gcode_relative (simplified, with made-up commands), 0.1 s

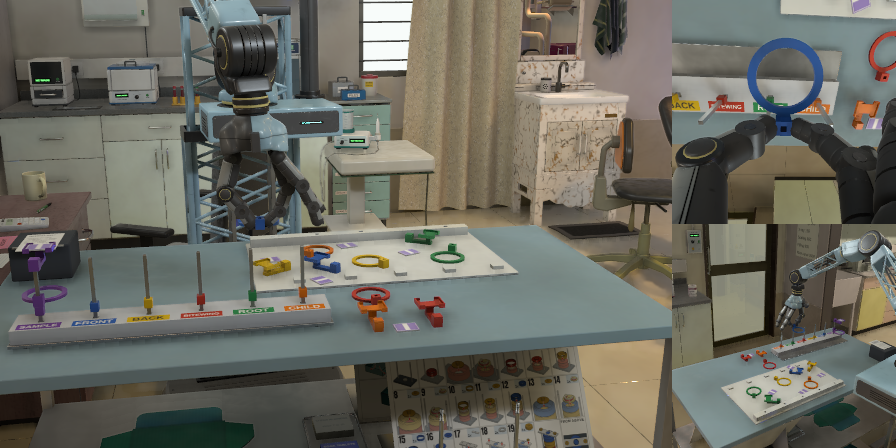R 843 -114 189, 1 4 -100, 11 99 4, 10, tips 0 -18 175, 30 107 171, 0 15 177, -30 95 176. Base. Camera 2092 -331 524, -93 26 -27, 27 96 -1

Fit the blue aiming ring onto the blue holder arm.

G91 G1 X-0.6 Y-25.9 Z1.9 A0.0 B0.0 C0.0 S0.0
